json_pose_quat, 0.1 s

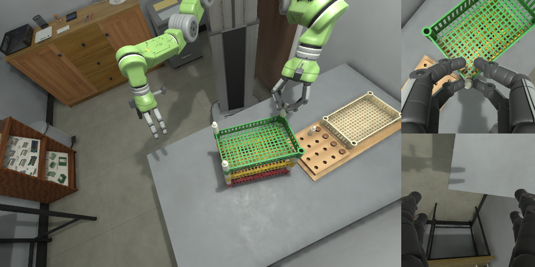R 468 -455 232, 25 -16 -96, 85 51 13, 126, tips 18 -74 147, 18 74 147, -18 74 147, -18 -74 147. L 566 27 293, 39 -32 -87, -63 -77 0, 9, tips 18 15 144, 18 -11 144, -18 -11 146, -18 14 146. Base. Camera 903 -206 807, -51 -9 -86, 13 97 -18
{"right": {"position": [0.468, -0.455, 0.232], "rotation": [0.148, 0.493, 0.857, -0.007], "gripper": 0.126, "thumb": [0.018, -0.074, 0.147], "index": [0.018, 0.074, 0.147], "middle": [-0.018, 0.074, 0.147], "ring": [-0.018, -0.074, 0.147]}, "left": {"position": [0.566, 0.027, 0.293], "rotation": [0.087, 0.910, -0.324, 0.243], "gripper": 0.009, "thumb": [0.018, 0.015, 0.144], "index": [0.018, -0.011, 0.144], "middle": [-0.018, -0.011, 0.146], "ring": [-0.018, 0.014, 0.146]}, "base": [0.000, 0.000, 0.000]}

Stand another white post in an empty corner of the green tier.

{"right": {"position": [0.469, -0.455, 0.232], "rotation": [0.149, 0.493, 0.857, -0.008]}, "left": {"position": [0.565, 0.027, 0.289], "rotation": [0.087, 0.910, -0.324, 0.242], "gripper": 0.000, "thumb": [0.018, 0.000, 0.138], "index": [0.018, 0.009, 0.134], "middle": [-0.018, 0.014, 0.133], "ring": [-0.018, -0.011, 0.134]}}
